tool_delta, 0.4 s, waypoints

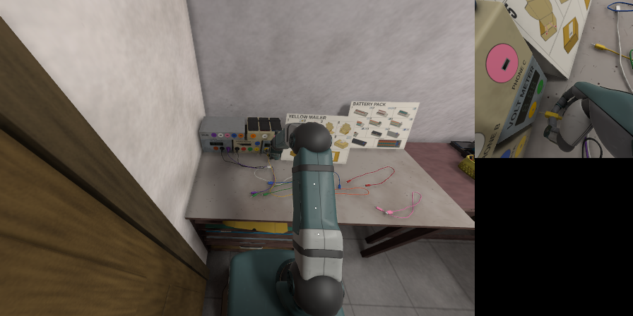R 182 722 695, -52 63 57, 72 68 -10, 1, tips 17 35 106, 19 56 109, 7 46 62. Base. Camera 757, 0 74 68, 100 0 0

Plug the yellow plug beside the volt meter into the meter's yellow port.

R511499505503506496499t501509496i502491494m500500500 B500500500
